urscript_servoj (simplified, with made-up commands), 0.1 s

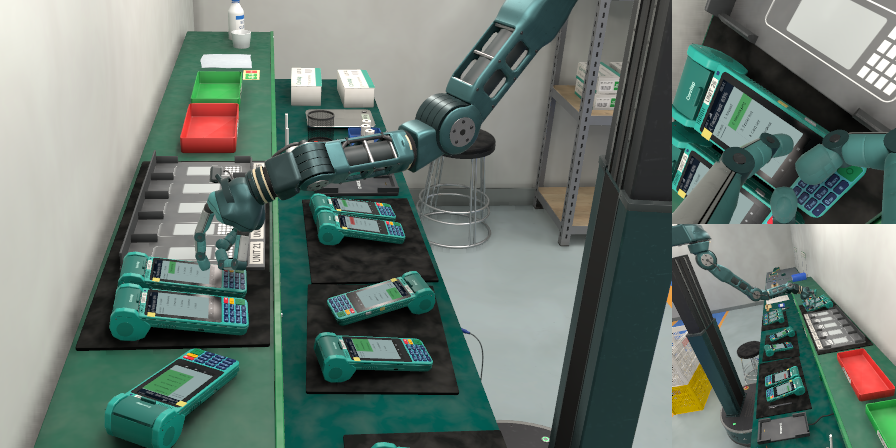R joints -32 34 56 -43 -30 -132, 659 284 232, 47 9 -88, -87 -15 -48, 9, tips 0 0 153, 17 10 113, -17 10 113. Torso joints 813. Base. Camera 385 1474 906, 4 -89 -44, -100 -6 3
servoj([-0.5550, 0.5949, 0.9791, -0.7538, -0.5301, -2.3118])
rq_move(239)
set_thumb([0.000, 0.000, 0.153])
set_index([0.017, 0.010, 0.113])
set_middle([-0.017, 0.010, 0.113])
set_torso([0.813])
set_base([0.000, 0.000, 0.0000])

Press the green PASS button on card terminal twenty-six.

servoj([-0.5549, 0.5965, 0.9692, -0.7577, -0.5275, -2.3061])
set_thumb([0.000, -0.001, 0.153])
